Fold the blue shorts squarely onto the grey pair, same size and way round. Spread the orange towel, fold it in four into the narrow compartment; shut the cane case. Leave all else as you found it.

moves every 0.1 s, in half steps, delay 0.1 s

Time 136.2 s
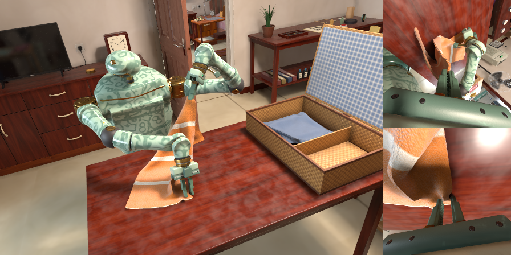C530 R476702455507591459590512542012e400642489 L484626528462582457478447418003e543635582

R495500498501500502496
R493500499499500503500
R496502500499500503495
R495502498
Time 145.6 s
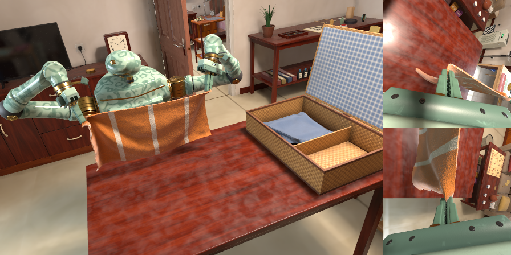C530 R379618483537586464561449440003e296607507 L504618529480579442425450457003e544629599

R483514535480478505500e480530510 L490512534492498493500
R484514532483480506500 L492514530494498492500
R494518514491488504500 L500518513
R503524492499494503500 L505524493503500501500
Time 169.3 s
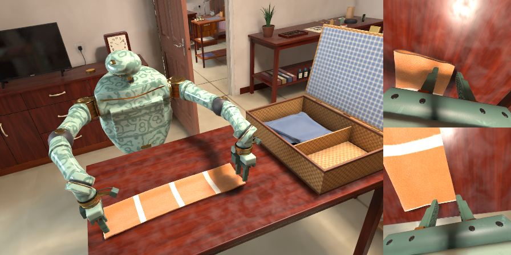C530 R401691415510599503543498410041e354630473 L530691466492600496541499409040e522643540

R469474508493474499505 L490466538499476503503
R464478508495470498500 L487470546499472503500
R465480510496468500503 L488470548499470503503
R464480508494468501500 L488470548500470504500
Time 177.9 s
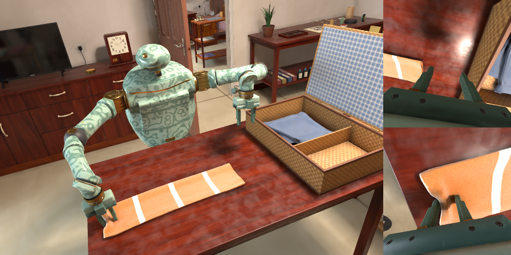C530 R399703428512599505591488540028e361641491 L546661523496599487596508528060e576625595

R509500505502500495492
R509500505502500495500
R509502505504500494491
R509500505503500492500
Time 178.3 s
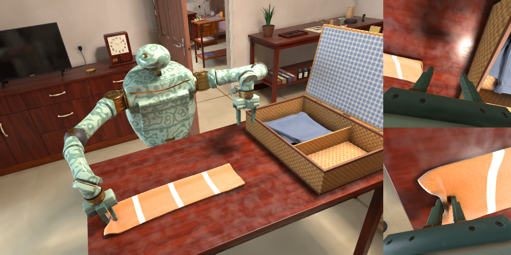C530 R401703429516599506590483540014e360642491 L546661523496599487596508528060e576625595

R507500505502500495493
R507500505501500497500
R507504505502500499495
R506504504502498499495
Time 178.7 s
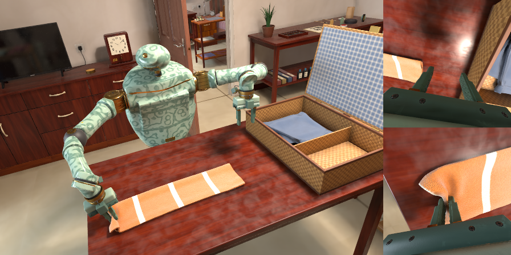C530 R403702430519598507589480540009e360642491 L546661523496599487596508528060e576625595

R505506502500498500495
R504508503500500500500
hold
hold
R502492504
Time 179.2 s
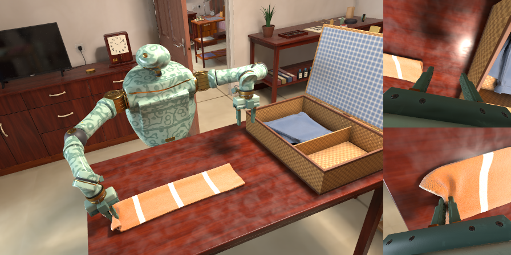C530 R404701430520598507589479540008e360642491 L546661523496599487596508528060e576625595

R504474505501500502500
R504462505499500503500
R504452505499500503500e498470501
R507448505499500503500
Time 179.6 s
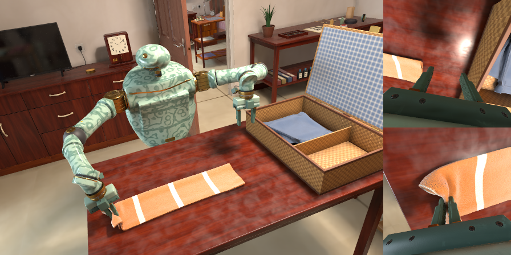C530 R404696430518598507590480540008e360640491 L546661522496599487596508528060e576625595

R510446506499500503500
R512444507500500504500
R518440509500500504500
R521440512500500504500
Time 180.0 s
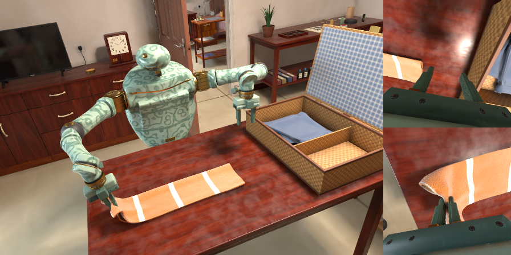C530 R406685431516599506590483540008e360633491 L546661522496599487596508528060e576625595

R523442511498502505500
R527444514
R530446517500500504500
R534448515498500505500
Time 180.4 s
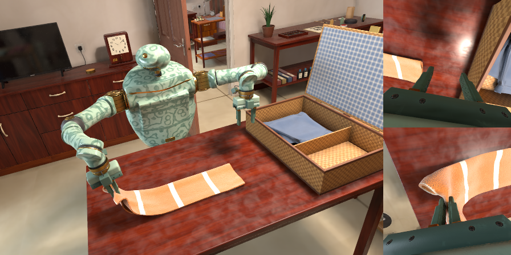C530 R412672434513599505591486540008e363626490 L546661522496599487596508528060e576625595

R534452515
R520470510499500503500
hold
hold
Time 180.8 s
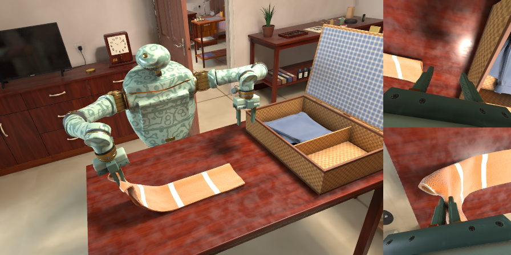C530 R419662437510599504591489540008e367621490 L546661523496599487596508528060e576625595

hold
R499498503
hold
hold
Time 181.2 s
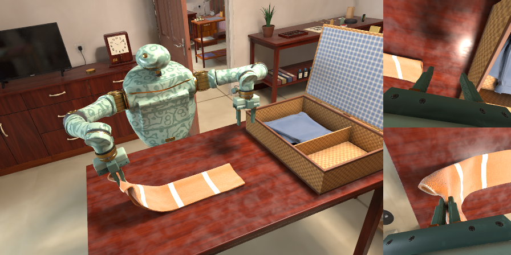C530 R418662437510599504591489540008e367621490 L546661522496599487596508528060e576625595

hold
hold
R522476509499502503500
R543454519498502505500
R554448525496500506500
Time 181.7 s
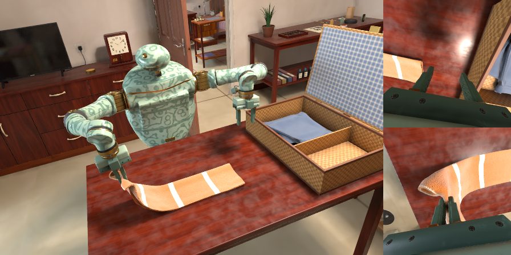C530 R422659438510599504591490539008e369619490 L545661522496599487596508528060e576625595

R556454524498500505500
R556460524497500504500
R560464527495502503500
R565466529493502503500
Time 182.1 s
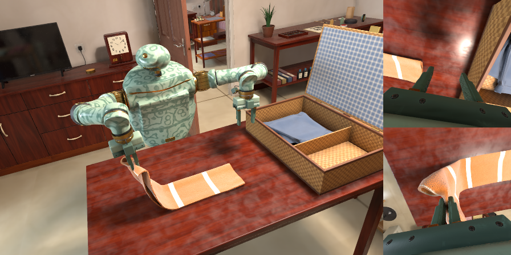C530 R434649443506600501592494539008e378612490 L546661522496599487596508528060e576625595

R565470529493500503500
R567476528492500502500
R567480528492500502500
R569486529492502502500
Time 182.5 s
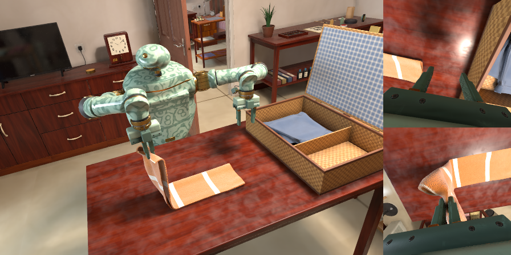C530 R449644449504600496592498539008e387607492 L546661522496599487596508528060e576625595

R569490529492502502500
R569496529492500502500
R569500529494500501500
R569506529493500499500
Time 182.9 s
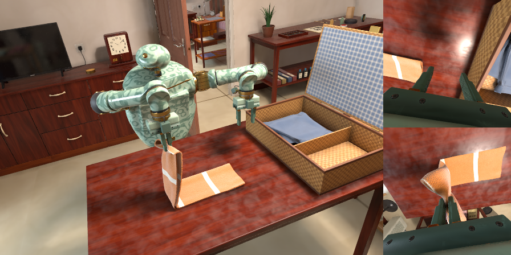C530 R465642455503600491592501539008e399604494 L546661522496599487596508528060e576625595

R569510529493500499500
R569514529493502499500
R567520528494502496500
R564524527492500497500
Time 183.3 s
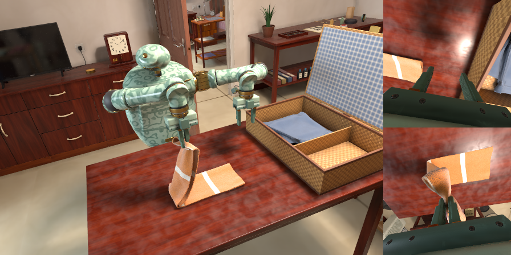C530 R481645462503599486593502538008e412604497 L546661522496599487596508528060e576625595

R563528525493500499500
R561534526496500500500
R559538525495500498500
R555542522493500499500
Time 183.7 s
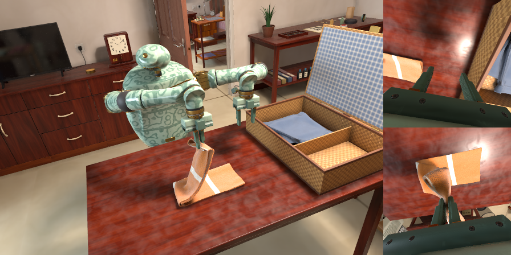C530 R495652467504598483593503538008e423608501 L546661522496599487596508528060e576625595

R552546521
R550550520495500498500e539522521
R544552519493502499500
R539554517495502498500
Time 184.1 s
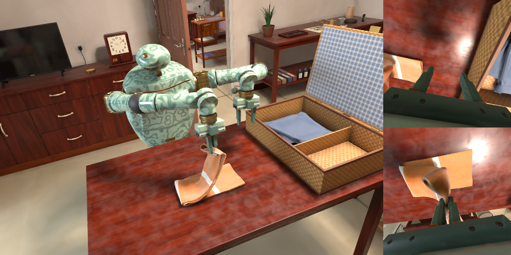C530 R506663472505598479593504537008e433614505 L546661522496599487596508528060e576625595

R538558515495500498500
R533562513495500498500
R528562511496500500500
R520554508496500500500
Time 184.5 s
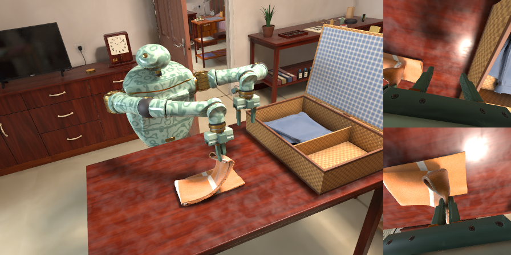C530 R514677475505597476593504537008e441622509 L546661522496599487596508528060e576625595

R514542506496500500500
R506522504
hold
hold
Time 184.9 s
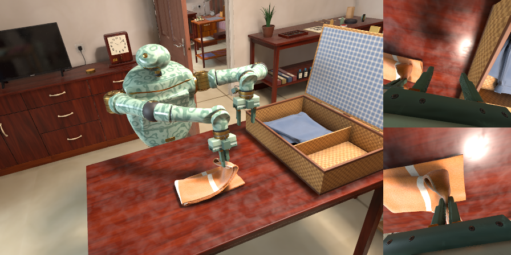C530 R517685476505596474593505537008e444627512 L546661522496599487596508528060e576625595

hold
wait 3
R497498499498502501500
R495500498 B500502500
R491500500 B500504500
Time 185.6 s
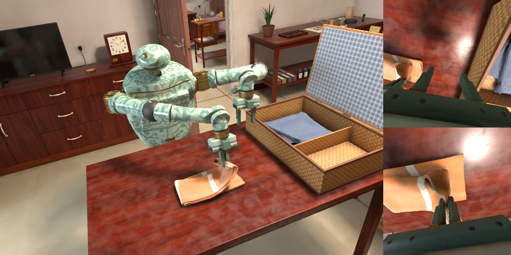C530 R517685476505596473593505536008e444627511 L546661522496599487596508528060e576625595

R488498499 B500506500
R485498496 B500507500
R480498494 B501509500
R478500495 B501511500
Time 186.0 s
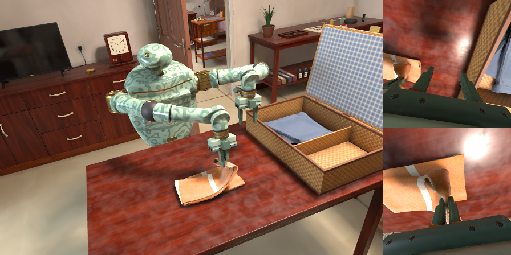C530 R517685476505596473593505536008e443626509 L548661524496599487596508528060e579625596

R477500493 B500512500
R472498493 B500513500
R470498492e471484481 B501514500
R469500491 B501515501
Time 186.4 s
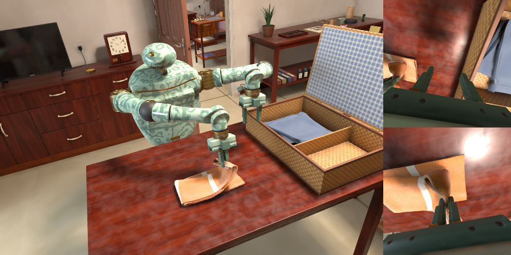C530 R516684476506596473593505537008e442624506 L553661525496599487596508528060e584625597

R469500491503502501500 B501516501
R470498492 B500516500
R469498491 B500515500
R467498491 B501515500
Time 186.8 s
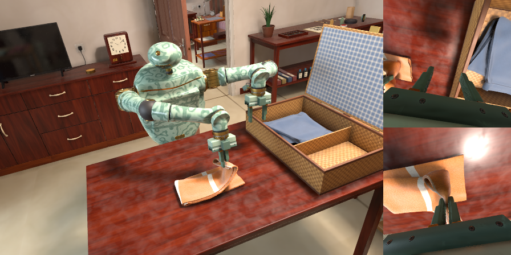C530 R517685476506596474593504536008e442622504 L560661528495599487596508528060e590625600

R469500491 B501515500
R474500492 B500514501
R474498492 B500513501
R475498494 B501512500
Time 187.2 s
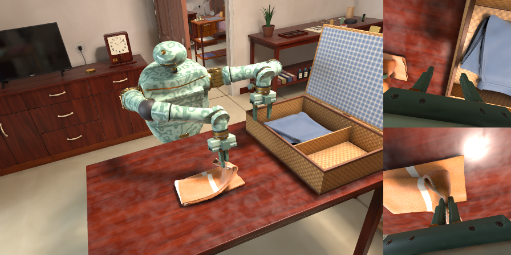C530 R517685476506596474593504536008e442621503 L567661530495599487596508528060e596625602

R480498494 B501511500
R484498494 B500509500
R486498498 B500507500
R488498499 B500505500
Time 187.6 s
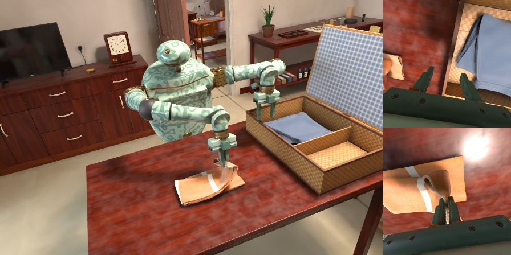C530 R517685476506596474593505536008e442620502 L571661531495599487596508528060e601625604

R493500499
hold
hold
R500498500
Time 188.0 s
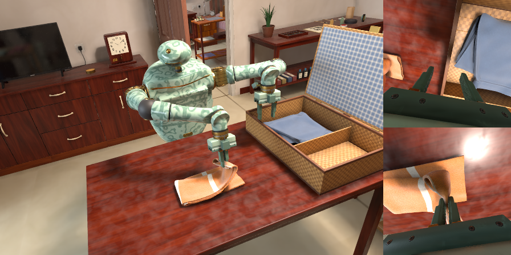C530 R517685476506596474593505536008e442620502 L571661532496599487596508528060e602625604

hold
hold
R498498501501500502500
R502494504506502508500
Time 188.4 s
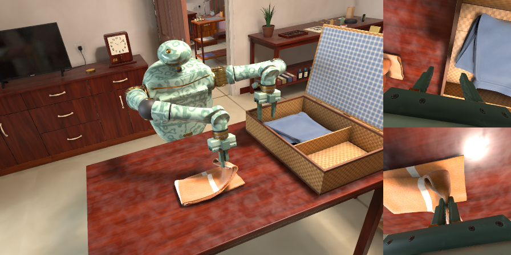C530 R517685476505596474593505536008e442620502 L571661532496599487596508528060e602625604

R503492505514504515500
R503490507516504519500
R503490507516504519500
R503490507516504519500
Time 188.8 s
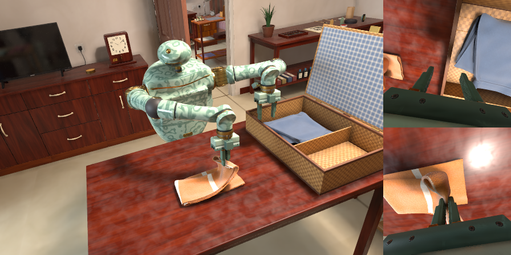C530 R517683477494599484593511535008e449621505 L571661532496599487596508528060e602625604

R503492507516502519500
R503500505507500514500
R502506504499500507500
R501510502496500506500
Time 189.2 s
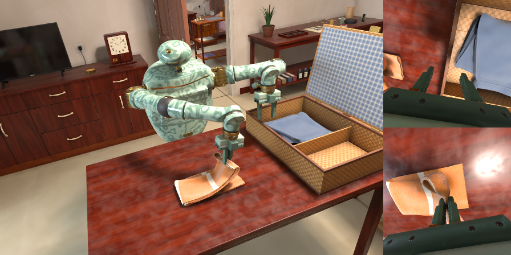C530 R518683479483598493592518535008e461625512 L572661532496599487596508528060e602625604

R501510502496500506500
R504510503495500504500
R503510501495500504500
R503512501496500506500
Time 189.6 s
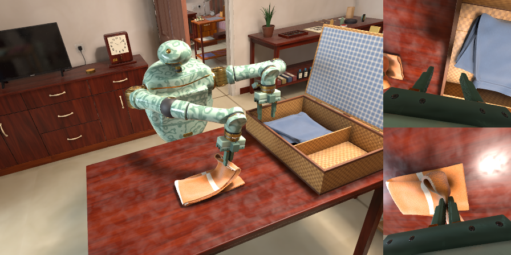C530 R519685479479597491591523535008e464626514 L571661532496599487596508528060e602625604

R504510503496500506500
R501506502
R498500501
hold
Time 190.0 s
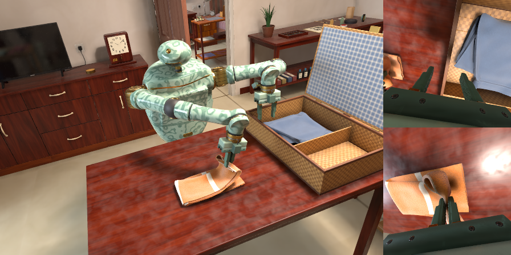C530 R519687479476597489590526534008e467629517 L572661532496599487596508528060e602625604

hold
R488484499501500497500e477492480
R479470497503500496500
R474464497504500494500
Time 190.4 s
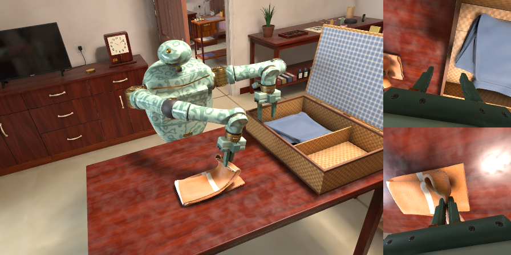C530 R518685479478597489591524535008e465628515 L572661532496599487596508528060e602625604

R477466498505500493500
R477466498506500495500
R476466496505500496500
R474468497505500496500
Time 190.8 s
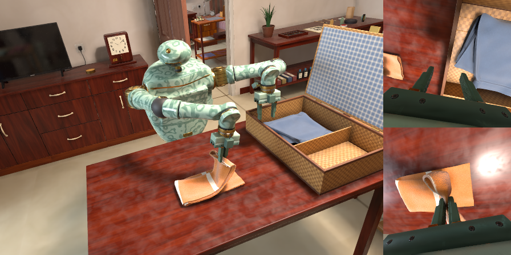C530 R513678478483598493592519536008e455622509 L572661532496599487596508528060e602625604

R472470498505500496500
R471472496502500495500
R471472494
R471472496503500496500
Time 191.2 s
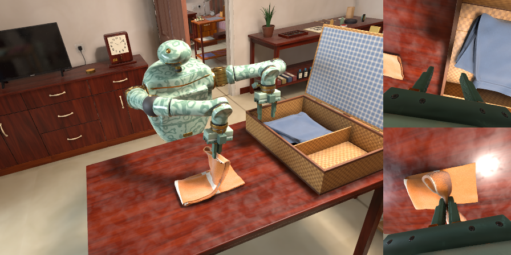C530 R507671476486599494592515536008e447618505 L571661532496599487596508528060e602625604

R471472496505500496500
R471472496502500495500
R471472496502500495500
R471472496
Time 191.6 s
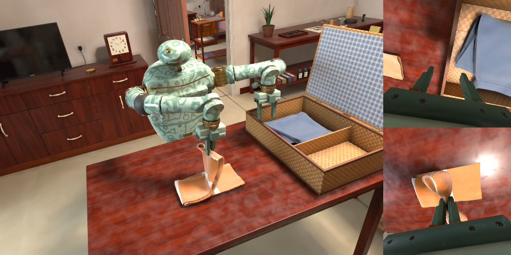C530 R501665475489599495592512536008e439614502 L571661532496599487596508528060e602625604

R472472498503500496500
R472474498502502495500
R471478500502500495500
R471480500505500496500
